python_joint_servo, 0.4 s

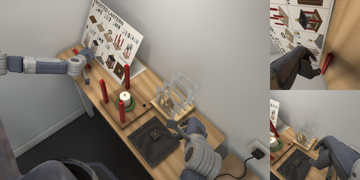R joints 88 47 -83 111 62 -67 20, 449 -242 232, -1 42 -91, 100 2 0, 19, tips 15 23 124, 15 71 126, 6 43 74, -10 40 66, -21 39 59. L joints 67 49 -113 77 -19 -57 39, 528 420 62, 12 77 -63, -99 15 0, 19, tips 15 -23 125, 15 -71 125, 7 -44 74, -10 -40 66, -22 -39 59. Torso joints 690. Base. Camera 138 -306 900, 42 36 -83, 67 -74 1
right.servo_j([1.536, 0.813, -1.456, 1.944, 1.091, -1.169, 0.354])
right.gripper.move(0.019)
right.move_thumb(0.015, 0.023, 0.124)
right.move_index(0.015, 0.071, 0.126)
right.move_middle(0.006, 0.043, 0.074)
right.move_ring(-0.010, 0.040, 0.066)
right.move_little(-0.021, 0.039, 0.059)
left.servo_j([1.169, 0.863, -1.968, 1.352, -0.326, -0.996, 0.676])
left.gripper.move(0.019)
left.move_thumb(0.015, -0.023, 0.125)
left.move_index(0.015, -0.071, 0.125)
left.move_middle(0.007, -0.044, 0.074)
left.move_ring(-0.010, -0.040, 0.066)
left.move_little(-0.022, -0.039, 0.059)
torso.move(0.690)
base.move(0.000, 0.000, 0.000)

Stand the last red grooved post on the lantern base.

right.gripper.move(0.020)
right.move_index(0.014, 0.071, 0.125)
right.move_middle(0.006, 0.044, 0.074)
right.move_ring(-0.010, 0.040, 0.065)
right.move_little(-0.021, 0.040, 0.060)
left.servo_j([1.152, 0.834, -1.970, 1.297, -0.361, -0.972, 0.707])
left.move_index(0.015, -0.070, 0.125)
left.move_ring(-0.010, -0.041, 0.065)
